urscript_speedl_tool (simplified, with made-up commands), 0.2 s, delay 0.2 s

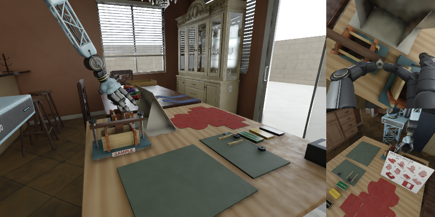R -266 253 954, 31 89 32, 75 -2 -66, 14, tips 0 -22 158, 30 108 170, 0 16 160, -30 108 169. Base. Camera 439, -1 29 96, 100 4 0

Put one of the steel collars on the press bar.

speedl(in_tool([0.017, 0.001, 0.016, 0.04, -0.02, 0.03]), a=5)
rq_move(255)
set_thumb([0.000, 0.000, 0.000])
set_index([0.000, 0.000, 0.000])
set_middle([0.000, 0.000, 0.000])
set_ring([0.000, 0.000, 0.000])
set_base([0.000, 0.000, 0.00])
